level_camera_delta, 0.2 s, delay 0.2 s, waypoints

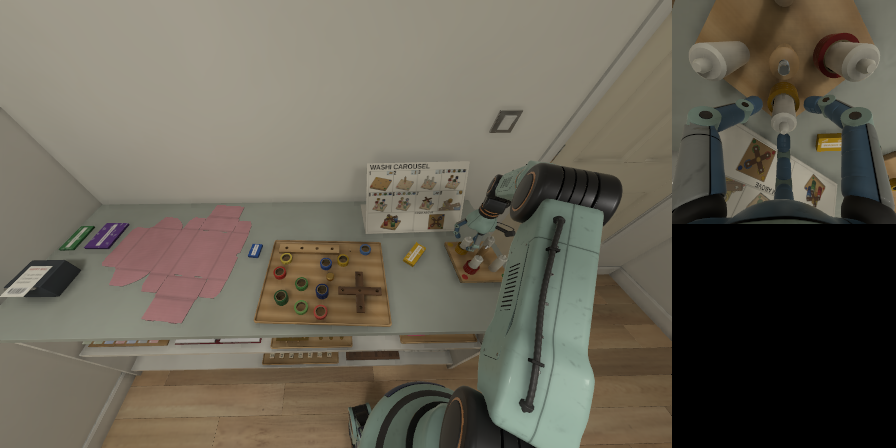R 505 676 531, 0 100 1, -96 0 -28, 54, tips 0 -36 146, 30 17 147, -30 17 147. Base. Head -8 48. Camera 766, 0 74 67, 100 0 0

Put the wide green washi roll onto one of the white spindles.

R490451500500500500505t500498500i503501500m498502500 B500500500
